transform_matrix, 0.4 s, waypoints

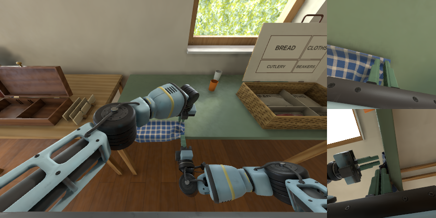R 491 -101 17, 100 -1 0, 0 0 -100, 2. L 598 -103 37, 16 1 -99, 0 -100 -1, 10. Base. Head 0 45. Camera 189 0 530, 71 0 -70, 0 -100 0
right matrix: -0.008 -0.005 1.000 0.491 -1.000 -0.003 -0.008 -0.101 0.004 -1.000 -0.005 0.017; gripper: 0.002
left matrix: 0.988 -0.001 0.157 0.598 -0.003 -1.000 0.010 -0.103 0.157 -0.010 -0.988 0.037; gripper: 0.010
base: 0.000 0.000 0.000
head: 0.001 0.779

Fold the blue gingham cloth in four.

right matrix: -0.008 -0.007 1.000 0.491 -1.000 -0.004 -0.008 -0.101 0.004 -1.000 -0.007 0.017; gripper: 0.004
left matrix: 0.988 -0.001 0.157 0.599 -0.002 -1.000 0.010 -0.103 0.157 -0.010 -0.987 0.034
head: 0.004 0.778
